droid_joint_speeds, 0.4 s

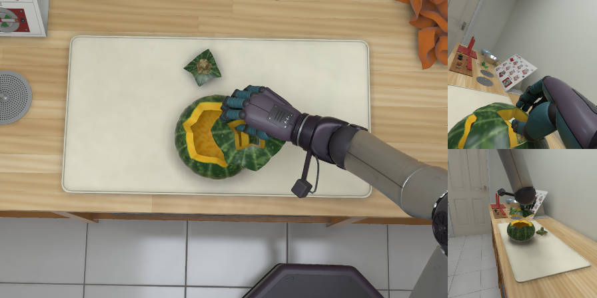R joints 7 44 20 111 -74 -49 31, 513 269 205, 14 57 -81, 43 70 57, 21, tips 15 24 124, 21 60 125, 5 60 125, -12 57 121, -28 57 109. Torso joints 764. Base. Camera 246 274 1425, 17 1 -99, 3 -100 0

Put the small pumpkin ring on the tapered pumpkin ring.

[-0.19, 0.25, -0.07, -0.54, -0.84, -0.31, 0.52, 0.94, 0.000, 0.000, 0.000, 0.000, 0.000, 0.000, 0.000, 0.000, 0.000, 0.000, 0.000, 0.000, 0.000, 0.000, 0.000, 0.000, 0.000, 0.000, 0.000]
